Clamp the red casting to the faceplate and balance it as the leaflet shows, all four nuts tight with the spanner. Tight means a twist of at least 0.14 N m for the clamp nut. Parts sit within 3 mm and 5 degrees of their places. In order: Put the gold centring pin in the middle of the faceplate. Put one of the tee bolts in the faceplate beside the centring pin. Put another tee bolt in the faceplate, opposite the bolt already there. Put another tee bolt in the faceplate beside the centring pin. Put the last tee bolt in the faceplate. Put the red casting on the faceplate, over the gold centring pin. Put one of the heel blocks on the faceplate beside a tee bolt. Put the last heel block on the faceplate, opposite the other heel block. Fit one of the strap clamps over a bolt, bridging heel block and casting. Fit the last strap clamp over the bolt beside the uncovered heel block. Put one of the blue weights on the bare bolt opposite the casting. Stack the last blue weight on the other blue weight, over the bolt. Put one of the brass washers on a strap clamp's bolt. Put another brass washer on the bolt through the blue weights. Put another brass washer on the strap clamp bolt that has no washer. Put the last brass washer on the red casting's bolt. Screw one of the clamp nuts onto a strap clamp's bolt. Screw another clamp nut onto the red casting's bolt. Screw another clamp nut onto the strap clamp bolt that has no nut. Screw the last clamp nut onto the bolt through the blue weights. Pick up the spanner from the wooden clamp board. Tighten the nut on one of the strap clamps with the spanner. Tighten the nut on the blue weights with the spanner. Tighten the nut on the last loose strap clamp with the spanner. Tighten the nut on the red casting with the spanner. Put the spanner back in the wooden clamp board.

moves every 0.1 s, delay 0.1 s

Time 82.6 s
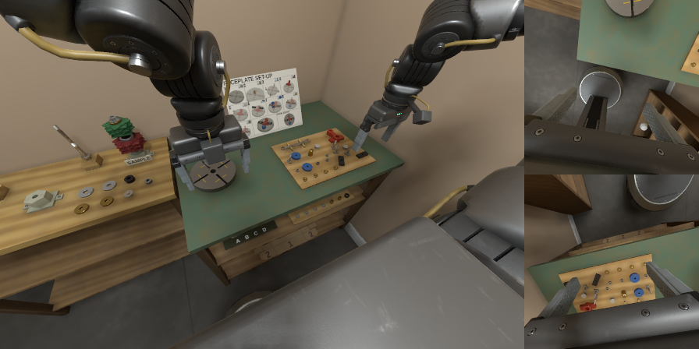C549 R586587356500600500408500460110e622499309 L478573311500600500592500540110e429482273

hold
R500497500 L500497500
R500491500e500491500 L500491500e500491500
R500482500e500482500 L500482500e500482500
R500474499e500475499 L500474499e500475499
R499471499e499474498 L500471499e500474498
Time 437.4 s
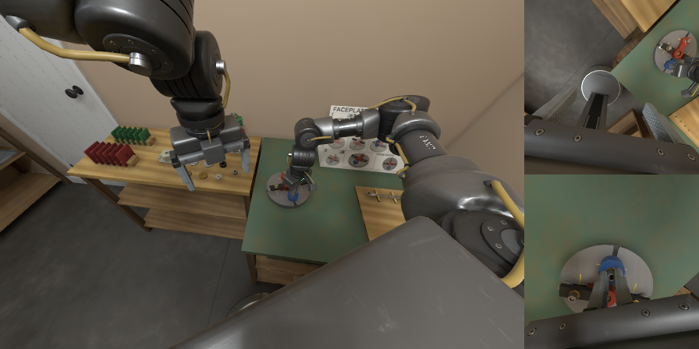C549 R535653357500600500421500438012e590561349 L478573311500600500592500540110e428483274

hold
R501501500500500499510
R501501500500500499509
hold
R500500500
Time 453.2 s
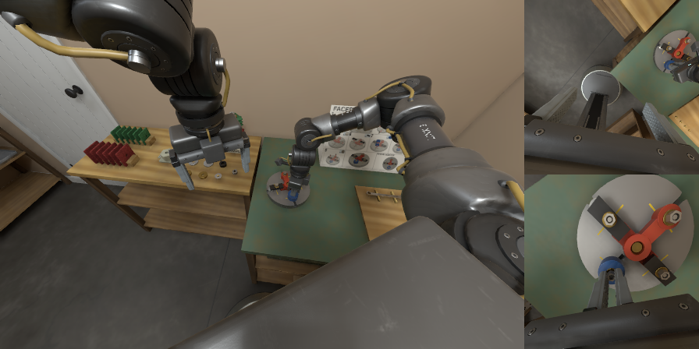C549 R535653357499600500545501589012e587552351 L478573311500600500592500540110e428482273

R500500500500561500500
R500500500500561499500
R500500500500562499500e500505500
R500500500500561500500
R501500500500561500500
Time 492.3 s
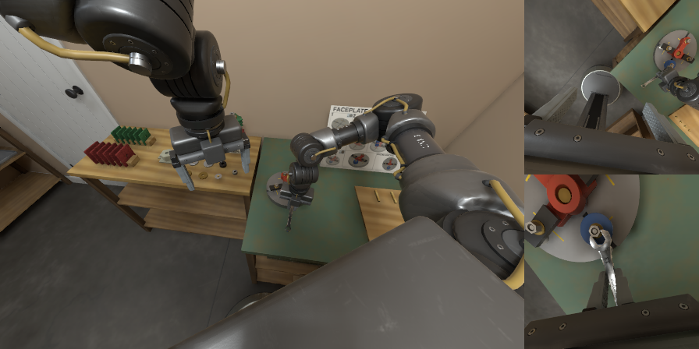C549 R531655339497600501596503473013e587561351 L478573311500600500592500540110e428483274

R499499505
R500499505
R500500505
hold
hold
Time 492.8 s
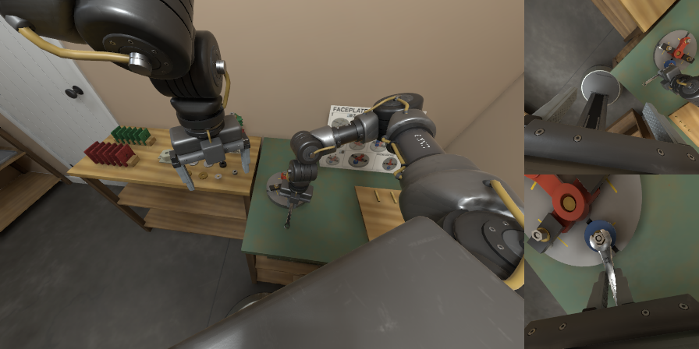C549 R531655342497600501596503472013e587560350 L478573311500600500592500540110e428483274

hold
R496499501500507500500
R492499502500515500500
R490499503500519500500e489499503
R490500504500519500500e489499503
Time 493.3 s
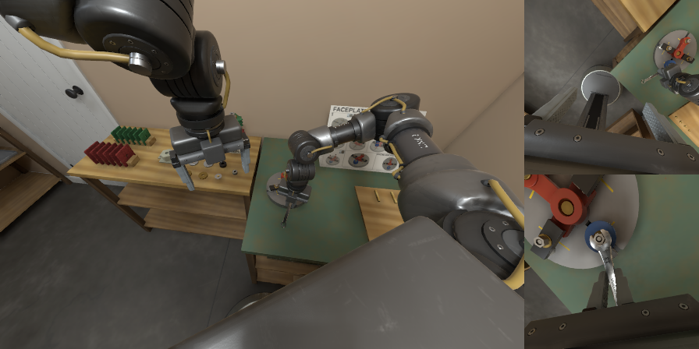C549 R529654342497600502591503460013e586561351 L478573311500600500592500540110e428483274

R491500504500518501500e490499502
R491500505500518500500
R492500506500519501500
R492500506500520501500
R492500507500519500500
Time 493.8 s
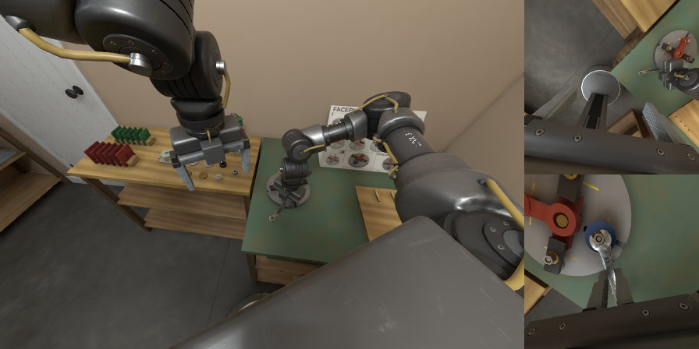C549 R525655345498600502574503433013e581560352 L478573311500600500592500540110e428483274

R493500507500519500500
R493500508500519501500
R494500509500520501500
R494500509500520500500
R495500509501519500500
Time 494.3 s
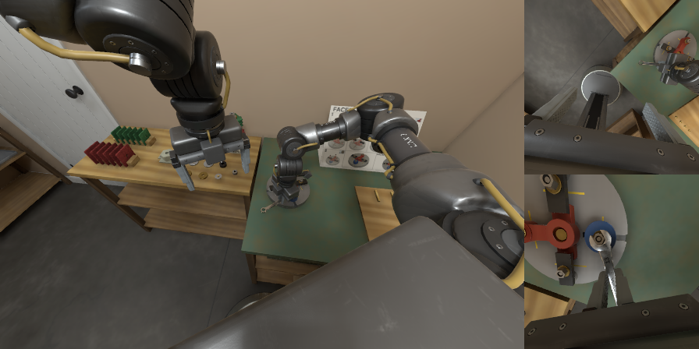C549 R522655348499600503551503414013e578561353 L478573311500600500592500540110e428483274

R496500507501515500500
R497499506501510501500
R499499503500506501500
hold
hold
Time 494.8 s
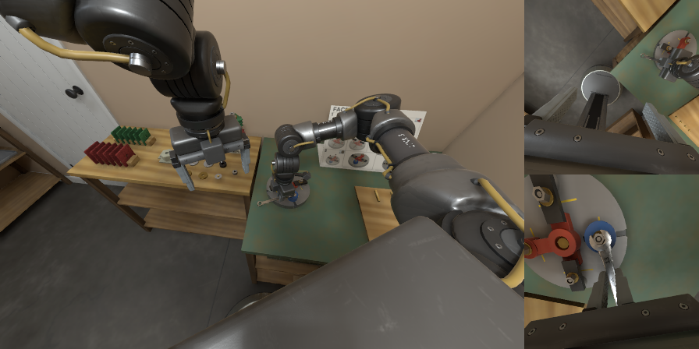C549 R521655351499600503531503405013e576562353 L478573311500600500592500540110e428483274

R500500499501497500500
R501499498501494500500
R501498498
R500495499e500492501
R500490500e498485502
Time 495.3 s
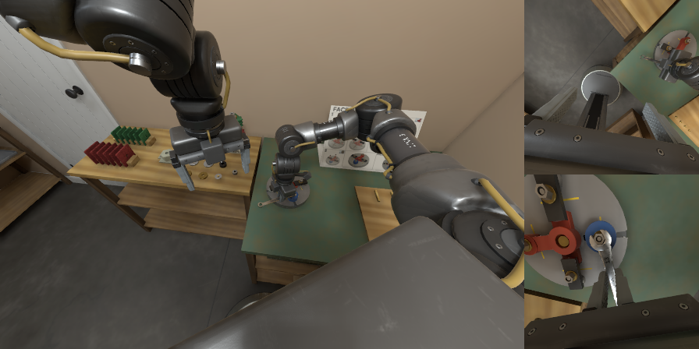C549 R521654351499600503536504407013e577562353 L478573311500600500592500540110e428483274

R499485500500499500500e497481502
R496481500500497500500e496480502
R492480500500494500500
R486485500500489500500
R480491501500485500500
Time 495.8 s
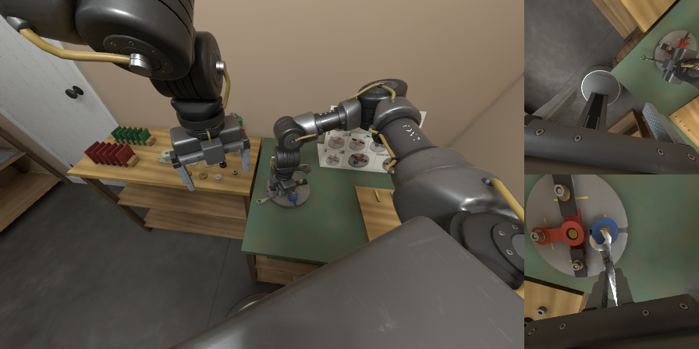C549 R519646351499600504541504409013e575554354 L478573311500600500592500540110e428483274

R477496501500481500500
R476499501500480500500
R478503501500482500500
R480507501500485500500
R485513501500490500500
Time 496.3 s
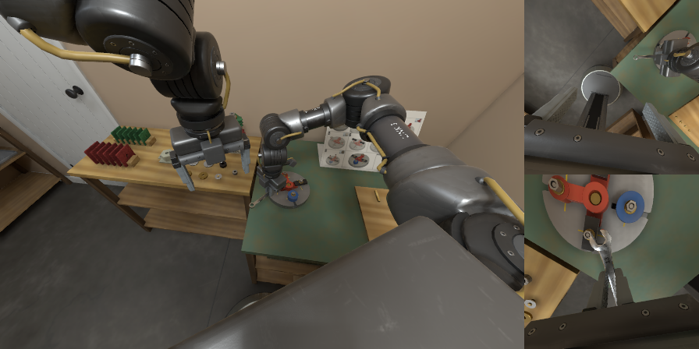C549 R508646351498600503567503426013e565552355 L478573311500600500592500540110e428483274

R491517500500494500500
R496517500
R499513500
R501510500
R500507500
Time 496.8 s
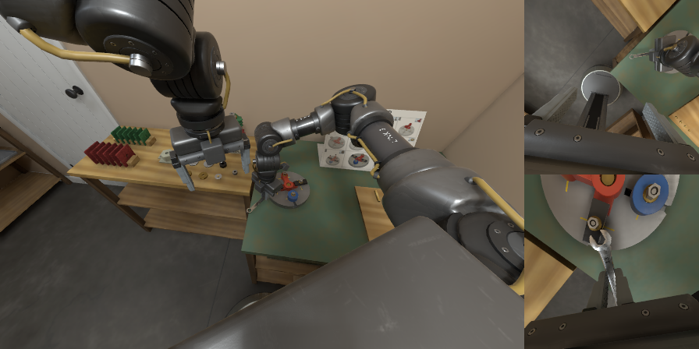C549 R504653352498600502572503431013e560557355 L478573311500600500592500540110e428483274

hold
R500501499
hold
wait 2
R500500501
R501499502500501500500
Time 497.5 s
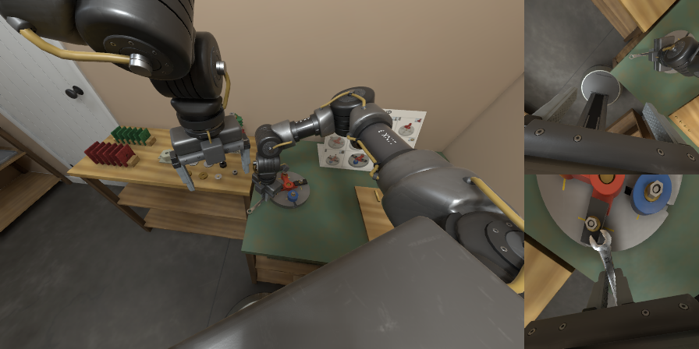C549 R505655352498600502572503431013e560559355 L478573311500600500592500540110e428483274

R502499503
R503499503
R502500503
Re500497500
R499500502500501500500
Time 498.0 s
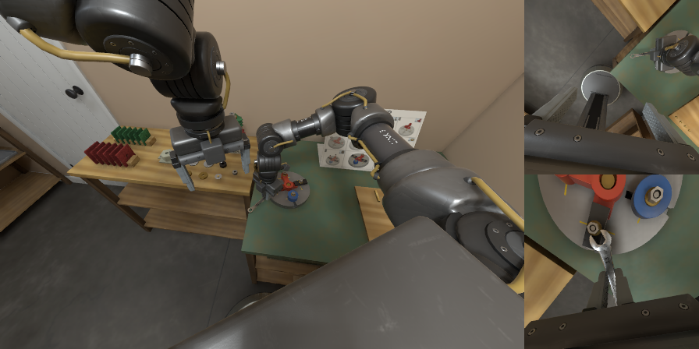C549 R505655353498600502572503430013e561559355 L478573311500600500592500540110e428483274

R498499502500503500500
R497500503500506500500
R496499504500508501500
R496499505500509501500
R496499505501509501500
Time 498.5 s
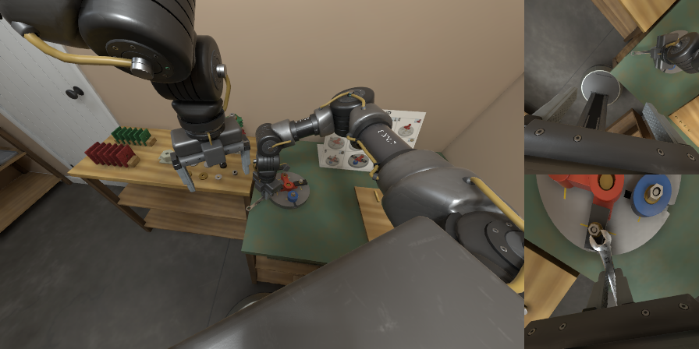C549 R505655354498600502566503425013e560559355 L478574311500600500592500540110e428483274

R496500505501509500500
R498500505501506500500
R500500505500504500500
R502499505
R503499504
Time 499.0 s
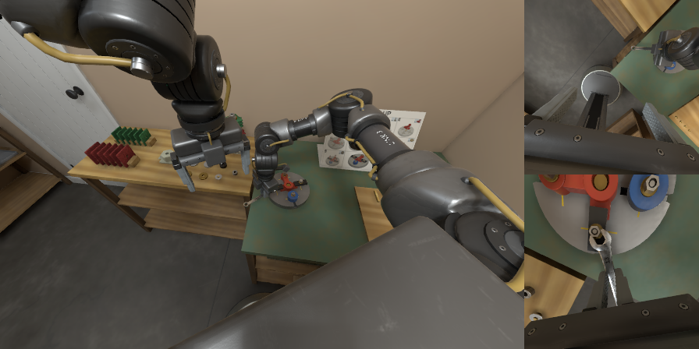C549 R504655357498600503556504417013e559560355 L478574311500600500592500540110e428483274

R504499504
R503500503
R502500502
hold
hold
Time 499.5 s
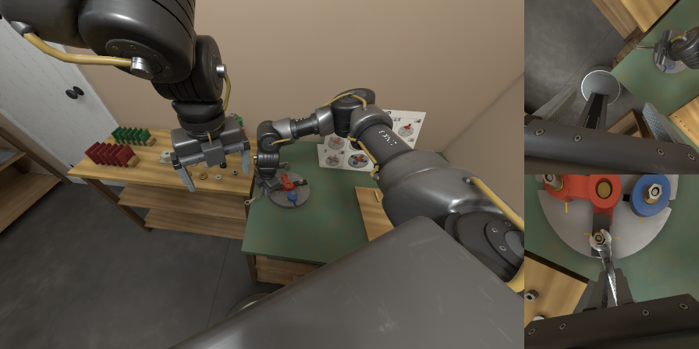C549 R505655358498600503555504417013e561560355 L478574311500600500592500540110e428483274

hold
R498499503500507500500
R496499506500515500500
R495500508500519500500
R495500509500519500500
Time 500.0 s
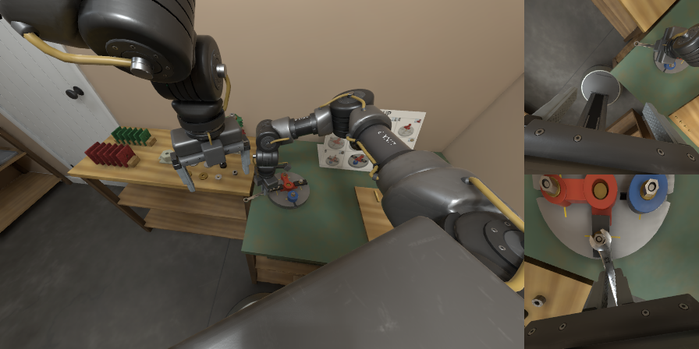C549 R504655360498600503544503411013e560560355 L478574311500600500592500540110e428483274

R496500509500519500500
R496499509500519501500e494500501
R497499509501519501500
R498499510501519501500
R498499510501520500500
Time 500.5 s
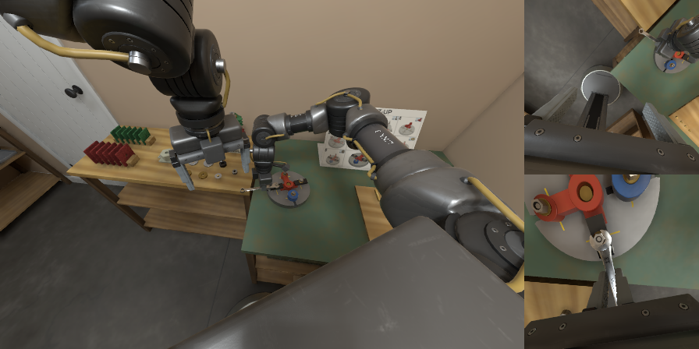C549 R503654364500600503514503401013e557559355 L478573311500600500592500540110e428482273

R499500510501520500500
R500500510501519500500
R501499510501519500500
R501499510501519500500
R502499509501519500500
